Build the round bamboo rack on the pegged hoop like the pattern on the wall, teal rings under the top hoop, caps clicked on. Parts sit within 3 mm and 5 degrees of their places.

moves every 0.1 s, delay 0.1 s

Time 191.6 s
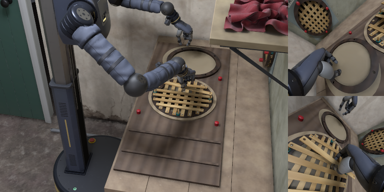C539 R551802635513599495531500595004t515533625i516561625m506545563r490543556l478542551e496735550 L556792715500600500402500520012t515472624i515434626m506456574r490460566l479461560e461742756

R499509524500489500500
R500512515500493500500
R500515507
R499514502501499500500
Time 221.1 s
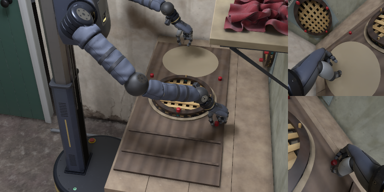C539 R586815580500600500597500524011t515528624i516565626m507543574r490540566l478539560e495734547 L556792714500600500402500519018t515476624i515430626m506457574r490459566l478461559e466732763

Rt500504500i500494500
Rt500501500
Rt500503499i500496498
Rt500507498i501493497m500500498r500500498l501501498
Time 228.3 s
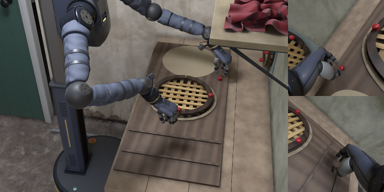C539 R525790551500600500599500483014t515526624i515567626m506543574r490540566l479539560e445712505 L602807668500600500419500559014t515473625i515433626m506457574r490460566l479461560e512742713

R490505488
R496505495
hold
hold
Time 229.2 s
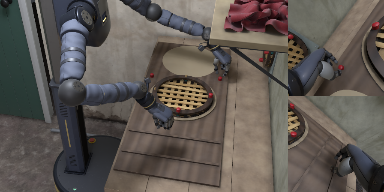C539 R523791548500600500598500481014t515526624i515567626m506543574r490540566l479539560e442710504 L602810668500600500419500559014t515473625i515433626m506457574r490460566l479461560e512743711

L499512499
L500511500
L500509501
L500506500
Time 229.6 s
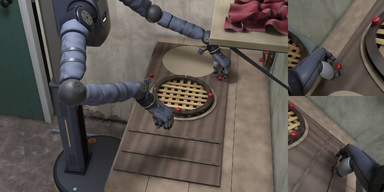C539 R523791548500600500598500481014t515526624i515567626m506543574r490540566l479539560e442710504 L602815668500600500419500559014t515473625i515433626m506457574r490460566l479461560e512743709

hold
L500501500
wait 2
Lt500494500i500504500
Li500505500
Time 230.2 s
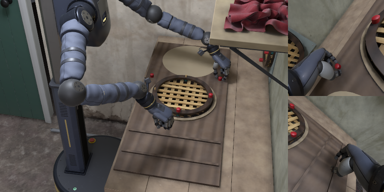C539 R523791548500600500598500481014t515526624i515567626m506543574r490540566l479539560e442710504 L602816668500600500419500559014t515473625i515433626m506457574r490460566l479461560e513743708

Lt500494500i500506500
Lt500495500i501506500
Lt500498499i500503499
Lt500494498i501506498m500500498r500500499l500500499
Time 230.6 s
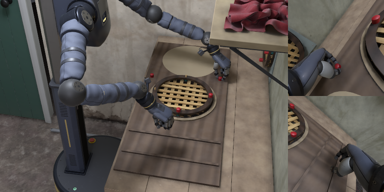C539 R523791548500600500598500481014t515526624i515567626m506543574r490540566l479539560e442710504 L602816668500600500419500559006t515468625i515438626m506457574r490460566l479461560e513743708

Lt501489496i502510496m500500497r500500497l501500497
Lt501488496i502511496
Lm500500497r500500497l501499497
Li501511497m500500497r500500497l501499497
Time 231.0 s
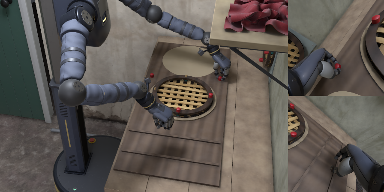C539 R523791548500600500598500481014t515526624i515567626m506543574r490540566l479539560e442710504 L602816668500600500419500559005t515467624i516439625m507457572r490460564l479461557e513743708

Lm500500497
Lm500500497r500500497l500500498
Lm500500497r500500497l500500498
L498497500
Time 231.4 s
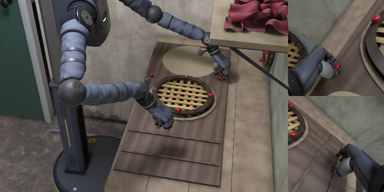C539 R523791548500600500598500481014t515526624i515567626m506543574r490540566l479539560e442710504 L602816668500600500419500559005t515467624i515438625m507456568r490460560l479460554e513743708

L495493499m500500497r500499497l500499498
L487488499
L478484499500499500500m500500497
L467482498500498500500
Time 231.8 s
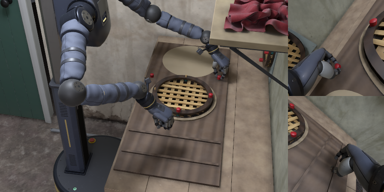C539 R523792548500600500598500481014t515526624i515567626m506543574r490540566l479539560e442710504 L598812668500600500419500559005t515467624i515438625m507456565r490459557l479459552e508746715

L459481496500498500500m500499498r500499499l500499499
L455482496500498501500
L453484496499497501500
L452488495499497500500r499499499
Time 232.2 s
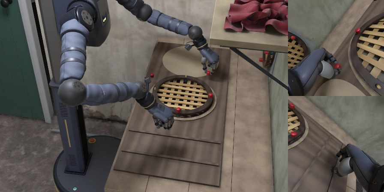C539 R523791548500600500598500481014t515526624i515567626m506543574r490540566l479539560e442710504 L581804666500600500417500556005t515467624i515438625m507455563r490458556l478458551e495750728

L453491495500498500500
L459494496500498501500
L466498497
L477501498500499501500
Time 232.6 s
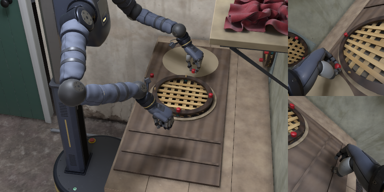C539 R523791548500600500598500481014t515526624i515567626m506543574r490540566l479539560e442710504 L561800664500600500415500552005t515467624i515438625m507455563r490458556l478458551e483753735

L488501498
L495501499
hold
hold
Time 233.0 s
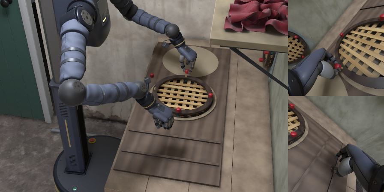C539 R523791548500600500598500481014t515526624i515567626m506543574r490540566l479539560e442710504 L556801663500600500414500552005t515467624i515438625m507455563r490458556l478458551e481754735

hold
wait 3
L500501500
L500503500
L500505500
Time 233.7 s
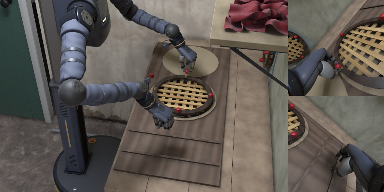C539 R523791548500600500598500481014t515526624i515567626m506543574r490540566l479539560e442710504 L556801663500600500415500552005t515467624i515438625m507455563r490458556l478458551e481754735

L500507500
L500507500
L500507500
L500508500
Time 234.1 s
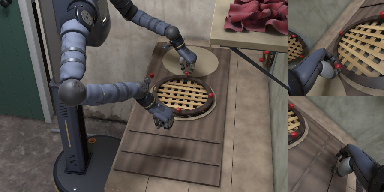C539 R523791548500600500598500481014t515526624i515567626m506543574r490540566l479539560e442710504 L557804663500600500415500552005t515467624i515438625m507455563r490458556l478458551e481755734

L499508500
L499507500
L501505500
hold
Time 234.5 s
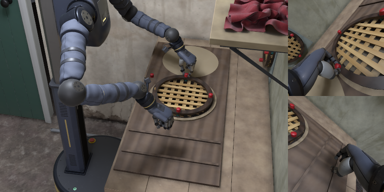C539 R523791548500600500598500481014t515526624i515567626m506543574r490540566l479539560e442710504 L556807663500600500415500552005t515467624i515439625m507455563r490458556l478458551e480755734

R500500500
hold
hold
Lt501492498i501508497
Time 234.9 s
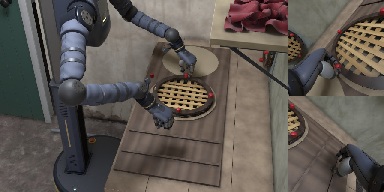C539 R523791548500600500598500481014t515526624i515567626m506543574r490540566l479539560e442710504 L556807663500600500415500552005t515467624i515439625m507455563r490458556l478458551e480755734

Lt500497499i500503499
Lt500501500i500499500
Lt500502500i500498500
Lt500503500i500497500
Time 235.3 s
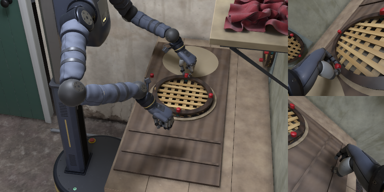C539 R523792548500600500598500481014t515526624i515567626m506543574r490540566l479539560e442710504 L556807663500600500415500552008t515469624i515437625m507455563r490458556l478458551e480755734

Lt500503500i500496500
Lm500500501r500500501
Lt500502500m500501505r500502503l500501501
Lm500501506r500502506l501502505
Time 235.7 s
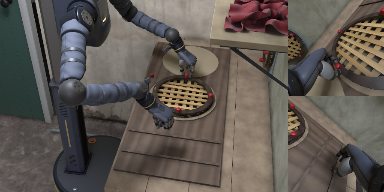C539 R523792548500600500598500481014t515526624i515567626m506543574r490540566l479539560e442710504 L557807663500600500415500552013t515472624i515433625m507456564r490458557l478458551e480755734

Lt500502500m500500506r500501504l500502504
Lm499500504r500500503l501501506
L499497500m499499504r500500502e503497503
L499492500m500500502l501500504
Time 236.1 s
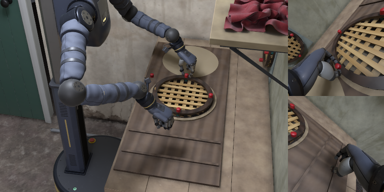C539 R523792548500600500598500481014t515526624i515567626m506543574r490540566l479539560e442710504 L556807663500600500415500552014t515474624i515433625m506456571r490459562l479461557e481755734

L496487501m500500502r500500502l500500502
L490484502m500500502r500500502
L480486506500501500500r500500502
L470490509500502500500m500500502r500500502
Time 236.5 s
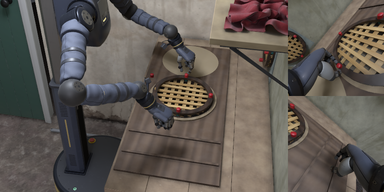C539 R523792548500600500598500481014t515526624i515567626m506543574r490540566l479539560e442710504 L552801665500600500415500552014t515474624i515433625m506456573r490460564l478461559e479753738

L461496511500502500500
L455501512500503500500
L452505512500503500500
L452508512500503500500
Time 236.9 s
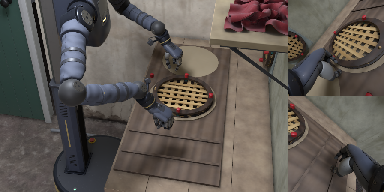C539 R523791548500600500598500481014t515526624i515567626m506543574r490540566l479539560e442710504 L533801669501600500417500556014t515474624i515433625m506456574r490460566l478461559e466749748

L454509512
L457510512500502501500
L465511510500502501500
L475510507500502500500
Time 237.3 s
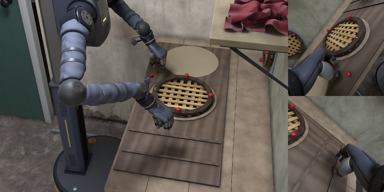C539 R523791548500600500598500481014t515526624i515567626m506543574r490540566l479539560e442710504 L515805674500600500419500558014t515474624i515433625m506456574r490460566l478461559e453743756

L487508504
L495507502
hold
hold
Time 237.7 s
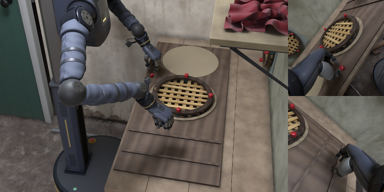C539 R523792548500600500598500481014t515526624i515567626m506543574r490540566l479539560e442710504 L511808675500600500419500559014t515474624i515433625m506456574r490460566l478461559e450742757

hold
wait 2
L500503500
L500506500
L500509500
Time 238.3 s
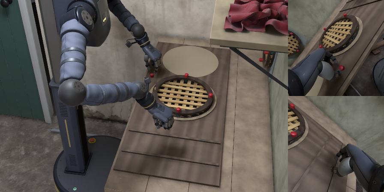C539 R523792548500600500598500481014t515526624i515567626m506543574r490540566l479539560e442710504 L511808675500600500419500559014t515474624i515433625m506456574r490460566l478461559e450742756

L499511500
L499512500
L500512500
L500509500
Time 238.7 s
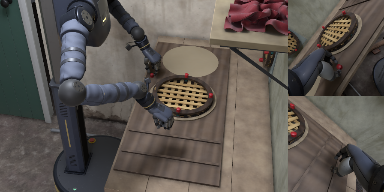C539 R523791548500600500598500481014t515526624i515567626m506543574r490540566l479539560e442710504 L511814675500600500419500559014t515474624i515433625m506456574r490460566l478461559e449744755

L500506500
L500503499
hold
L500500500
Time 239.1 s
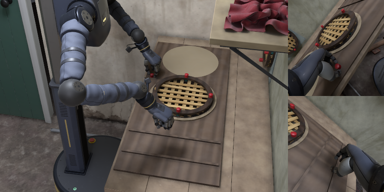C539 R523792548500600500598500481014t515526624i515567626m506543574r490540566l479539560e442710504 L511815675500600500419500559014t515474624i515433625m506456574r490460566l478461559e448745754

hold
Lt500497500i500504500
Lt500496500i500505500
Li500505500
Lt500497501i500505500
Lt500497500i500505500
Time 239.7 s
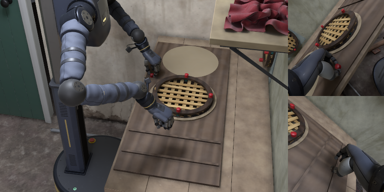C539 R523791548500600500598500481014t515526624i515567626m506543574r490540566l479539560e442710504 L511815675500600500419500559009t515471624i515437626m506456574r490460566l478461559e448745754

Lt500499500i500503499
Lt500495498i501506498m500500498r500500499l501500499
Lt501490497i502510496m500500497r500500497l501500497
Lt501489497
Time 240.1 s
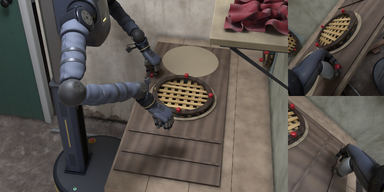C539 R523792548500600500598500481014t515526624i515567626m506543574r490540566l479539560e442710504 L511815675500600500419500559008t515470624i516440625m506456573r490460565l479461559e448745754

Lt501488497i502511497m500500497r500500497
Li501510497m500500497r500500497l501500498
Lm500500497l501500498
Lm500500497r500500497l500500498
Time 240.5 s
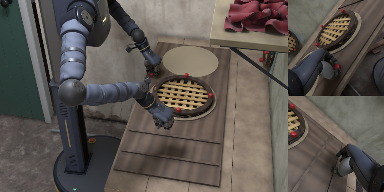C539 R523791548500600500598500481014t515526624i515567626m506543574r490540566l479539560e442710504 L511815675500600500419500559006t515469624i516440625m506456570r490460561l479460556e448745754

Lm500500497l500500498
Lm500500497r500499497l500500498
L500496498
L501492495m500500497r500499498l500499498
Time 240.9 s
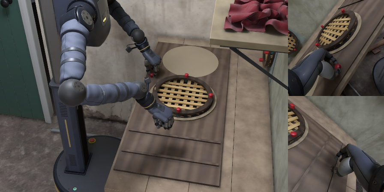C539 R523791548500600500598500481014t515526624i515567626m506543574r490540566l479539560e442710504 L511815675500600500419500559006t515469624i516440625m507456566r490459558l479460553e448745754

L502485487500501500500
L502480477500502500500
L503478465500502500500m500499499r500499499l500499499
L504478456500503500500
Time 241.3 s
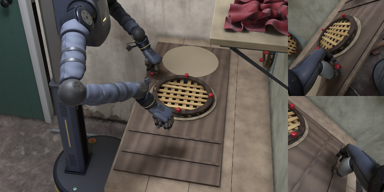C539 R523791548500600500598500481014t515526624i515567626m506543574r490540566l479539560e442710504 L512808668500600500420500560007t515469624i516440625m507456564r490459557l478459552e451750749

L505481450500504500500
L505486449500504500500r499499499
L505492455500503500500
L504496463500502500500e515515467
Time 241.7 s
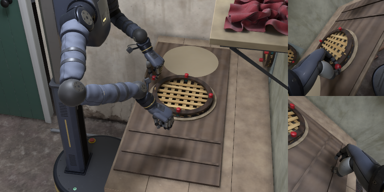C539 R523792548500600500598500481014t515526624i515567626m506543574r490540566l479539560e442710504 L514801646500600500424500565007t515469624i516440625m507455563r490458556l478459551e459762731

L502499475
L501500487500501500500
L500501495
hold
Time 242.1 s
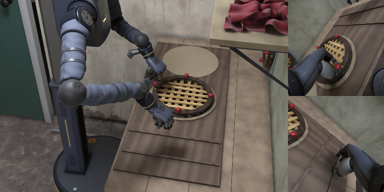C539 R523792548500600500598500481014t515526624i515567626m506543574r490540566l479539560e442710504 L515801637500600500425500566007t515469624i516440625m507455563r490457556l478459551e462764724

hold
hold
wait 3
L500501500
L501502499
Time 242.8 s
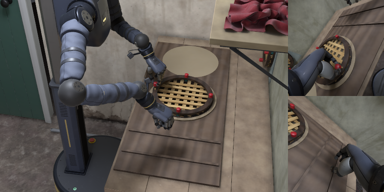C539 R523792548500600500598500481014t515526624i515567626m506543574r490540566l479539560e442710504 L515801637500600500425500566007t515469624i516440625m507455563r490457556l478459551e462764724

L501504499
L501506499
L500508499
L500508499
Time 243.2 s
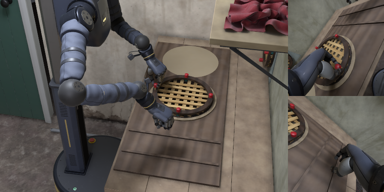C539 R523792548500600500598500481014t515526624i515567626m506543574r490540566l479539560e442710504 L516804636500600500425500566007t515469624i516440625m507455563r490457556l478459551e462765724

L500507500
L500507501
L500508501
L499507500
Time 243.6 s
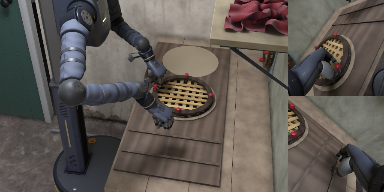C539 R523791548500600500598500481014t515526624i515567626m506543574r490540566l479539560e442710504 L516806636500600500425500566007t515469624i516440625m507455563r489457556l478459551e461765724

Lt500491497i501508497
Lt500490497i502509497
Lt499493498i501505499
Lr500500501l500500501
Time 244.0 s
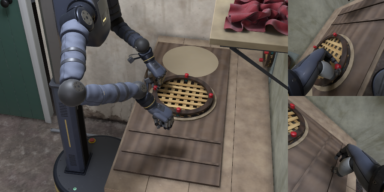C539 R523791548500600500598500481014t515526624i515567626m506543574r490540566l479539560e442710504 L516807636500600500425500566007t515469624i516440625m507455563r489457556l478459551e461765724

Lm500501501
Lt500496499i500504499m500501502r500500502l501500502
Lt500497499i500503499
Lt500499500i500501500m500499500r500500499l500500499
Lt500501500i500499500m500499499
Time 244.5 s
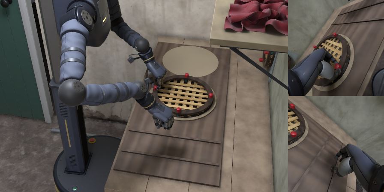C539 R523791548500600500598500481014t515526624i515567626m506543574r490540566l479539560e442710504 L516807636500600500425500566007t515470624i516439626m507456565r490458558l478459553e461765724

Lt500502500i500498500
Lt500503500i500497500m500500499
Lt500503500i500496500
Lt500502500i500495500m500500502r500501502l500500501
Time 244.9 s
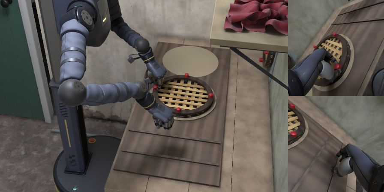C539 R523792548500600500598500481014t515526624i515567626m506543574r490540566l479539560e442710504 L516807636500600500425500566012t515472624i516437626m507455563r490458556l478459551e461765724

Lm500502504r500503503l501503503
Lm500500506r500501506l501502505
Li499500500m499500506r500501504l501501503
Lm499500506r500500503l501500502
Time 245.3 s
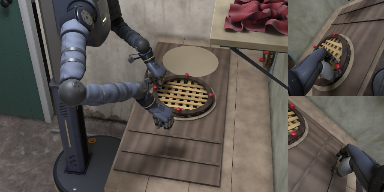C539 R523791548500600500598500481014t515526624i515567626m506543574r490540566l479539560e442710504 L516807636500600500425500566015t515474624i516432626m507456568r490460560l478461555e461765724

L500495500m500501504r500500502l501500502
L500489500m500501503r500500502
L500487500m500500502r500500502l500500502
L500488501r500500502l500500502
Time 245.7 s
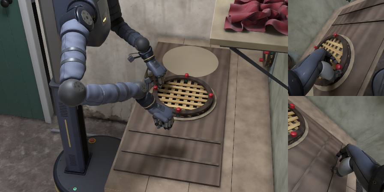C539 R523792548500600500598500481014t515526624i515567626m506543574r490540566l479539560e442710504 L516804636500600500425500566014t515474624i515433626m506457573r490460563l479461557e462765724

L500492500r500500502
Lr500500502l501500502
hold
hold
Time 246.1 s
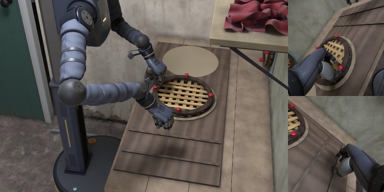C539 R523792548500600500598500481014t515526624i515567626m506543574r490540566l479539560e442710504 L516801636500600500425500566014t515474624i515433626m506457574r490460566l479461560e462765724

Lt500496501i500506500
hold
Lt500495500i501507500
Lt500494500i501507500
Lt500494500i501506500
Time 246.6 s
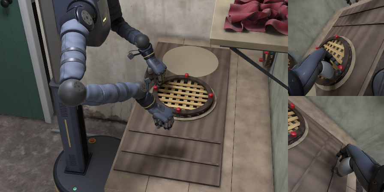C539 R523792548500600500598500481014t515526624i515567626m506543574r490540566l479539560e442710504 L516801636500600500425500566007t515469625i516439626m506457574r490460566l479461560e462765724

Lt500495500
Lt500498499i500504499
Lt500497500i500501500
Lt500498500
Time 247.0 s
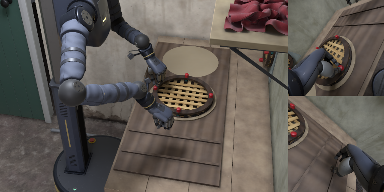C539 R523792548500600500598500481014t515526624i515567626m506543574r490540566l479539560e442710504 L516801636500600500425500566000t515464624i516445625m506457574r490460566l479461560e462765724

Li500499500
hold
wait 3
L500501501
L500502501
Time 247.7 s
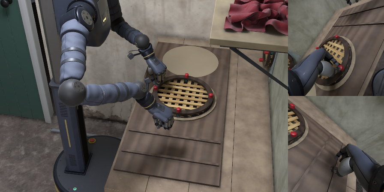C539 R523792548500600500598500481014t515526624i515567626m506543574r490540566l479539560e442710504 L516801636500600500425500566000t515462625i516444625m506456574r490460566l479461560e462765724

L500505501
L500507501
L500509501
L499509501
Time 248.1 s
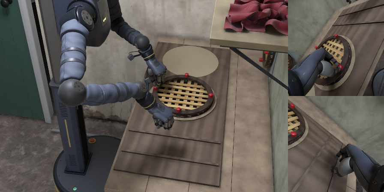C539 R523791548500600500598500481014t515526624i515567626m506543574r490540566l479539560e442710504 L516804636500600500425500566000t515463625i516445625m506456574r490460566l479461560e461764724

L499511502
L500514502
L500516502
L500517502
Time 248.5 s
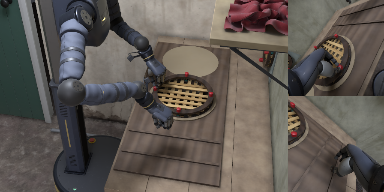C539 R522791548501600500598500481014t515526624i515567626m506543574r490540566l479539560e442710504 L516804636502600499425502566000t515463625i516445625m506456574r490460566l479461560e461764724

Lt501498500
hold
L500515502
L500511502t501497500
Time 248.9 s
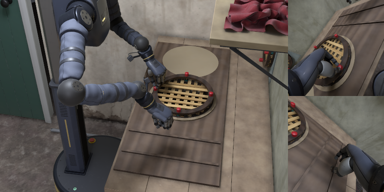C539 R522791548500600500598500481014t515526624i515567626m506543574r490540566l479539560e442710504 L516804636502600499425502566000t515463624i516444625m506456574r490460566l479461560e461764724

L500504502501500502500
L500497502
L500491501t501498499
L500489500i500501500
